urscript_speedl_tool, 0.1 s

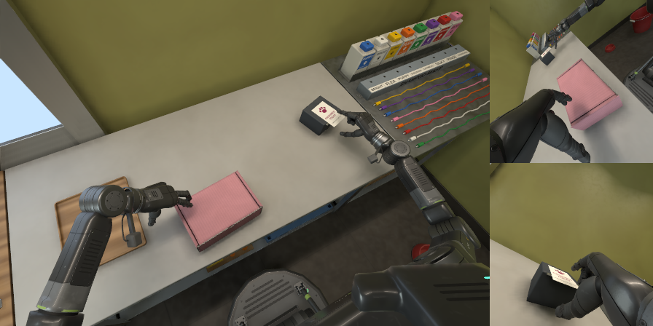R 413 779 634, -55 62 56, -29 -77 57, 53, tips 15 0 125, 15 93 127, 7 44 74, -10 40 66, -21 39 60. L -187 720 240, -2 100 -1, -84 -2 -54, 96, tips 15 12 123, 24 -106 124, 6 -106 125, -10 -41 66, -21 -39 60. Base. Camera 859, 3 87 49, 100 -4 0

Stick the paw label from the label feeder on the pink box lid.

speedl(in_tool([0.001, 0.010, 0.009, 0.00, 0.00, 0.00]), a=5) # right
rq_move(139) # right
set_thumb([0.001, 0.036, -0.007]) # right
set_index([-0.001, -0.009, 0.003]) # right
set_middle([0.000, 0.000, 0.000]) # right
set_ring([0.000, 0.000, 0.000]) # right
set_little([0.000, 0.000, 0.000]) # right
speedl(in_tool([0.000, 0.000, 0.000, 0.00, 0.00, 0.00]), a=5) # left
rq_move(0) # left
set_thumb([0.000, 0.000, 0.000]) # left
set_index([0.000, 0.000, 0.000]) # left
set_middle([0.000, 0.000, 0.000]) # left
set_ring([0.000, 0.000, 0.000]) # left
set_little([0.000, 0.000, 0.000]) # left
set_base([0.000, 0.000, 0.00])
